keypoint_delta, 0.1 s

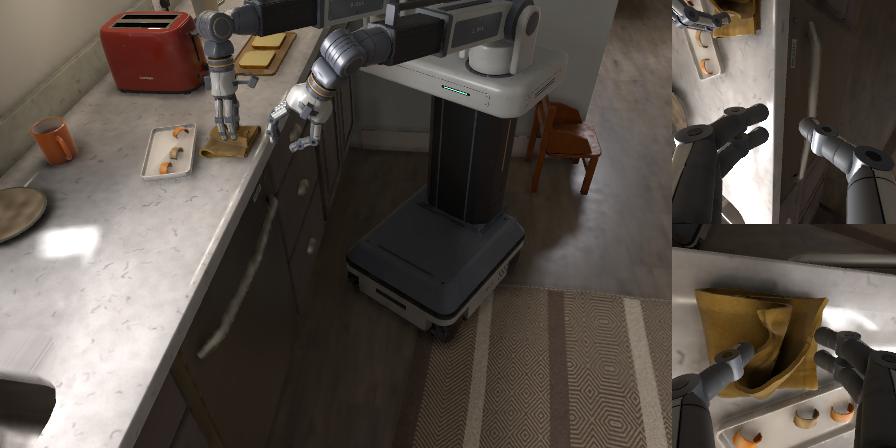R -310 714 1144, 0 98 -22, -5 -22 -97, 54, tips 0 -36 146, 12 35 147, -12 35 147. L -155 642 971, -56 82 12, 81 57 -16, 27, tips 0 22 145, 12 -21 146, -12 -21 146. Camera 1682, -5 68 73, 100 7 0

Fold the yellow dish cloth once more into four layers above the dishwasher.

R497502494500503490498492483t500500500i500500500m500500500 L500500500496498500504503499t500500500i500500500m500500501
